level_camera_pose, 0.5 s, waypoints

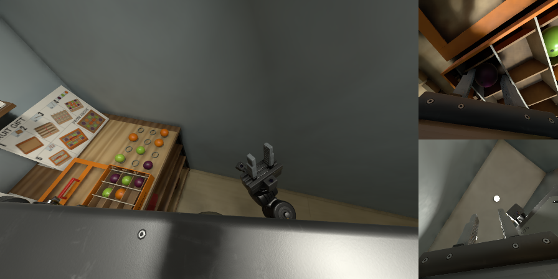R 122 299 158, -29 -94 19, -84 15 -51, 40. L -549 720 47, 0 100 0, 85 0 53, 52. Base. Camera 780, 0 83 56, 100 0 0
R530575290471406519416515449040 L363680262500600500585500553052 B500500500

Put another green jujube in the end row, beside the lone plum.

R531575290 L364666277500600499585500552045
